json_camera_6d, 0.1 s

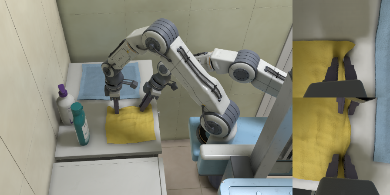R -18 43 1360, -42 66 62, -12 -72 69, 10. L -127 52 1355, 0 70 72, -6 -71 70, 11. Camera 1049, 0 -67 -74
{"right": {"position": [-0.018, 0.043, 1.360], "rotation": [-0.901, -0.215, -0.378, -0.118, -0.716, 0.688], "gripper": 0.010}, "left": {"position": [-0.127, 0.052, 1.355], "rotation": [-0.998, 0.042, -0.039, -0.057, -0.715, 0.697], "gripper": 0.011}}

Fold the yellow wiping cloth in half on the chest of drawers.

{"right": {"position": [-0.016, 0.050, 1.358], "rotation": [-0.904, -0.212, -0.370, -0.117, -0.710, 0.695], "gripper": 0.005}, "left": {"position": [-0.126, 0.058, 1.353], "rotation": [-0.998, 0.044, -0.038, -0.058, -0.714, 0.697], "gripper": 0.005}}
